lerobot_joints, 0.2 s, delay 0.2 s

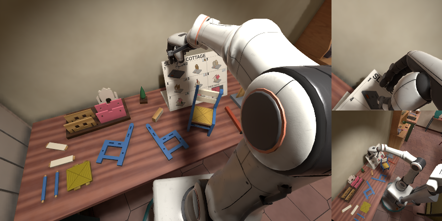R joints 3 -2 110 21 29 -52, 671 28 295, 25 -4 -97, 92 32 22, 22, tips 21 45 176, 34 88 178, 9 89 178, -14 57 94, -30 56 85. Torso joints 485. Base. Camera 17 148 726, 63 -7 -78, -10 -99 0
{"j1.pos": 3.3, "j2.pos": -1.8, "j3.pos": 109.8, "j4.pos": 21.0, "j5.pos": 29.4, "j6.pos": -52.1, "grip.pos": 16, "thumb_x.pos": 21.2, "thumb_y.pos": 45.2, "thumb_z.pos": 176.3, "index_x.pos": 33.7, "index_y.pos": 87.7, "index_z.pos": 177.8, "middle_x.pos": 9.1, "middle_y.pos": 88.6, "middle_z.pos": 178.2, "ring_x.pos": -13.7, "ring_y.pos": 57.3, "ring_z.pos": 94.0, "little_x.pos": -30.1, "little_y.pos": 55.7, "little_z.pos": 84.9, "t1.pos": 485.3, "forward.pos": 0.0, "left.pos": 0.0, "turn_left.pos": 0.0}

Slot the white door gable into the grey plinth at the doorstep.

{"j1.pos": -8.9, "j2.pos": -0.3, "j3.pos": 109.7, "j4.pos": 4.1, "j5.pos": 25.6, "j6.pos": -25.6, "grip.pos": 16, "thumb_x.pos": 21.4, "thumb_y.pos": 45.2, "thumb_z.pos": 176.4, "index_x.pos": 33.7, "index_y.pos": 87.7, "index_z.pos": 177.8, "middle_x.pos": 9.1, "middle_y.pos": 88.7, "middle_z.pos": 178.1, "ring_x.pos": -13.7, "ring_y.pos": 57.3, "ring_z.pos": 93.4, "little_x.pos": -29.9, "little_y.pos": 55.9, "little_z.pos": 84.4, "t1.pos": 485.3, "forward.pos": 0.0, "left.pos": 0.0, "turn_left.pos": 0.0}
